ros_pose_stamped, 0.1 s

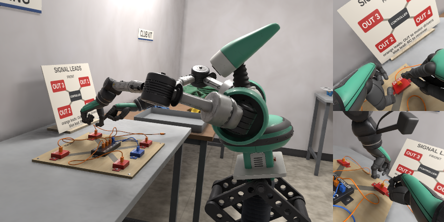R 615 19 62, 26 42 -87, 89 24 38, 0, tips 26 79 93, 19 102 125, 6 43 74, -10 40 66, -21 40 59. L 676 90 63, 2 -13 -99, -99 10 -3, 12, tips 18 -28 107, 17 -66 108, 6 -44 73, -10 -40 62, -21 -39 57. Base. Camera 39 1367 419, 24 -95 -19, -96 -26 8
right_pose: {position: {x: 0.6147, y: 0.0187, z: 0.0619}, orientation: {x: -0.563, y: -0.786, z: -0.255, w: 0.019}}
right_gripper: {position: 0.0000}
right_thumb: {thumb_x: 0.0256, thumb_y: 0.0792, thumb_z: 0.0930}
right_index: {index_x: 0.0193, index_y: 0.1022, index_z: 0.1252}
right_middle: {middle_x: 0.0062, middle_y: 0.0434, middle_z: 0.0742}
right_ring: {ring_x: -0.0097, ring_y: 0.0403, ring_z: 0.0660}
right_little: {little_x: -0.0213, little_y: 0.0396, little_z: 0.0593}
left_pose: {position: {x: 0.6759, y: 0.0901, z: 0.0632}, orientation: {x: 0.670, y: -0.740, z: 0.056, w: 0.038}}
left_gripper: {position: 0.0117}
left_thumb: {thumb_x: 0.0177, thumb_y: -0.0281, thumb_z: 0.1066}
left_index: {index_x: 0.0173, index_y: -0.0659, index_z: 0.1078}
left_middle: {middle_x: 0.0064, middle_y: -0.0437, middle_z: 0.0730}
left_ring: {ring_x: -0.0097, ring_y: -0.0404, ring_z: 0.0624}
left_little: {little_x: -0.0215, little_y: -0.0395, little_z: 0.0565}
base: {forward: 0.0000, left: 0.0000, turn_left: 0.000}

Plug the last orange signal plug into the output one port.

right_pose: {position: {x: 0.6190, y: -0.0031, z: 0.0730}, orientation: {x: -0.563, y: -0.786, z: -0.254, w: 0.020}}
right_thumb: {thumb_x: 0.0261, thumb_y: 0.0834, thumb_z: 0.0878}
right_index: {index_x: 0.0189, index_y: 0.0984, index_z: 0.1263}
right_middle: {middle_x: 0.0063, middle_y: 0.0435, middle_z: 0.0738}
right_ring: {ring_x: -0.0097, ring_y: 0.0403, ring_z: 0.0661}
right_little: {little_x: -0.0214, little_y: 0.0391, little_z: 0.0592}
left_pose: {position: {x: 0.6770, y: 0.0942, z: 0.0669}, orientation: {x: 0.669, y: -0.740, z: 0.056, w: 0.038}}
left_gripper: {position: 0.0120}
left_thumb: {thumb_x: 0.0176, thumb_y: -0.0279, thumb_z: 0.1066}
left_index: {index_x: 0.0172, index_y: -0.0659, index_z: 0.1077}
left_middle: {middle_x: 0.0064, middle_y: -0.0438, middle_z: 0.0735}
left_ring: {ring_x: -0.0098, ring_y: -0.0405, ring_z: 0.0640}
left_little: {little_x: -0.0214, little_y: -0.0396, little_z: 0.0582}
